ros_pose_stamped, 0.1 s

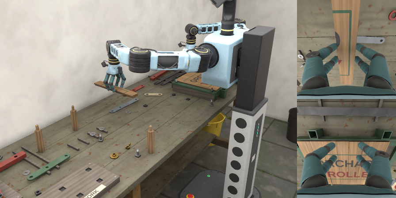R 397 -259 946, 0 0 -100, 2 -100 0, 53, tips 19 -34 131, 19 35 131, -19 34 131, -19 -33 131. L 511 332 954, 1 3 -100, -3 -100 -3, 39, tips 19 27 130, 19 -28 131, -19 -28 131, -19 28 131. Base. Camera -551 1423 1593, 55 -72 -42, -80 -60 -1
right_pose: {position: {x: 0.3974, y: -0.2594, z: 0.9458}, orientation: {x: -1.000, y: -0.010, z: 0.001, w: 0.002}}
right_gripper: {position: 0.0525}
right_thumb: {thumb_x: 0.0188, thumb_y: -0.0338, thumb_z: 0.1307}
right_index: {index_x: 0.0186, index_y: 0.0349, index_z: 0.1312}
right_middle: {middle_x: -0.0186, middle_y: 0.0341, middle_z: 0.1307}
right_ring: {ring_x: -0.0186, ring_y: -0.0335, ring_z: 0.1307}
left_pose: {position: {x: 0.5107, y: 0.3317, z: 0.9541}, orientation: {x: -1.000, y: 0.015, z: -0.004, w: 0.017}}
left_gripper: {position: 0.0386}
left_thumb: {thumb_x: 0.0187, thumb_y: 0.0268, thumb_z: 0.1304}
left_index: {index_x: 0.0186, index_y: -0.0280, index_z: 0.1308}
left_middle: {middle_x: -0.0186, middle_y: -0.0275, middle_z: 0.1308}
left_ring: {ring_x: -0.0186, ring_y: 0.0276, ring_z: 0.1308}
base: {forward: 0.0000, left: 0.0000, turn_left: 0.000}

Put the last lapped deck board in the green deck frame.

right_pose: {position: {x: 0.3983, y: -0.2618, z: 0.9464}, orientation: {x: -1.000, y: -0.010, z: 0.000, w: 0.000}}
right_gripper: {position: 0.0524}
right_index: {index_x: 0.0186, index_y: 0.0341, index_z: 0.1304}
right_middle: {middle_x: -0.0186, middle_y: 0.0342, middle_z: 0.1306}
right_ring: {ring_x: -0.0186, ring_y: -0.0332, ring_z: 0.1308}
left_pose: {position: {x: 0.5093, y: 0.2598, z: 0.9533}, orientation: {x: -1.000, y: 0.015, z: -0.008, w: 0.017}}
left_gripper: {position: 0.0238}
left_thumb: {thumb_x: 0.0186, thumb_y: 0.0117, thumb_z: 0.1259}
left_index: {index_x: 0.0186, index_y: -0.0039, index_z: 0.1228}
left_middle: {middle_x: -0.0186, middle_y: -0.0036, middle_z: 0.1228}
left_ring: {ring_x: -0.0186, ring_y: 0.0054, ring_z: 0.1241}
